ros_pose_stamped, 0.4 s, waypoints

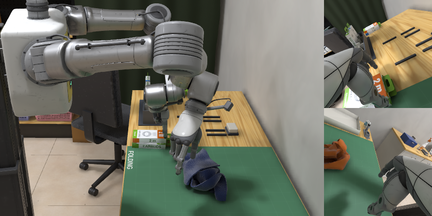R 446 -339 1013, -1 0 -100, -72 -70 1, 53, tips 11 4 134, 16 99 135, 7 47 80, -11 44 71. L 492 92 892, 18 -1 -98, -16 -99 -2, 56, tips 11 -2 134, 16 -101 136, 7 -47 81, -11 -43 71. Base. Camera 143 -1241 1636, 22 88 -43, 97 -23 2
right_pose: {position: {x: 0.4456, y: -0.3394, z: 1.0133}, orientation: {x: 0.921, y: -0.390, z: -0.003, w: 0.003}}
right_gripper: {position: 0.0529}
right_thumb: {thumb_x: 0.0109, thumb_y: 0.0038, thumb_z: 0.1342}
right_index: {index_x: 0.0162, index_y: 0.0988, index_z: 0.1353}
right_middle: {middle_x: 0.0066, middle_y: 0.0470, middle_z: 0.0802}
right_ring: {ring_x: -0.0110, ring_y: 0.0438, ring_z: 0.0710}
left_pose: {position: {x: 0.4915, y: 0.0917, z: 0.8916}, orientation: {x: -0.993, y: 0.081, z: -0.088, w: 0.001}}
left_gripper: {position: 0.0558}
left_thumb: {thumb_x: 0.0106, thumb_y: -0.0018, thumb_z: 0.1341}
left_index: {index_x: 0.0165, index_y: -0.1006, index_z: 0.1357}
left_middle: {middle_x: 0.0070, middle_y: -0.0471, middle_z: 0.0806}
left_ring: {ring_x: -0.0105, ring_y: -0.0434, ring_z: 0.0715}
base: {forward: 0.0000, left: 0.0000, turn_left: 0.000}

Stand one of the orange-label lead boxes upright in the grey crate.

right_pose: {position: {x: 0.4456, y: -0.3390, z: 1.0135}, orientation: {x: 0.921, y: -0.389, z: -0.002, w: 0.003}}
right_thumb: {thumb_x: 0.0107, thumb_y: 0.0038, thumb_z: 0.1341}
right_index: {index_x: 0.0162, index_y: 0.0982, index_z: 0.1353}
right_middle: {middle_x: 0.0066, middle_y: 0.0471, middle_z: 0.0804}
right_ring: {ring_x: -0.0110, ring_y: 0.0438, ring_z: 0.0711}
left_pose: {position: {x: 0.4917, y: 0.0934, z: 0.8877}, orientation: {x: -0.993, y: 0.081, z: -0.088, w: 0.001}}
left_gripper: {position: 0.0534}
left_thumb: {thumb_x: 0.0116, thumb_y: -0.0038, thumb_z: 0.1341}
left_index: {index_x: 0.0165, index_y: -0.0976, index_z: 0.1356}
left_middle: {middle_x: 0.0070, middle_y: -0.0471, middle_z: 0.0807}
left_ring: {ring_x: -0.0105, ring_y: -0.0434, ring_z: 0.0716}
base: {forward: -0.0001, left: 0.0000, turn_left: 0.000}
